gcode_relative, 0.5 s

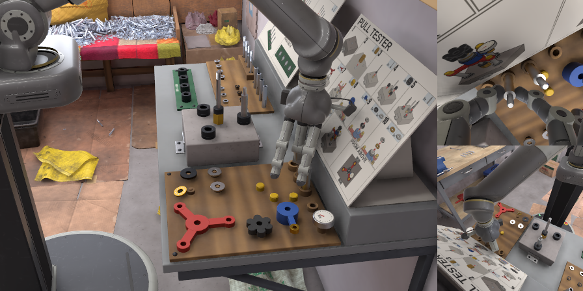R 653 -275 79, -4 -3 -100, -64 -76 5, 13, tips 0 -20 176, 30 112 167, 0 16 178, -30 111 168. Camera 220 -1124 716, 22 81 -55, 97 -26 0

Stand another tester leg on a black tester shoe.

G91 G1 X-33.2 Y28.5 Z57.5 A0.1 B-0.4 C5.2 S0.0
M100 (index) 0.0 -11.7 6.8
M100 (ring) 0.0 -6.4 3.2
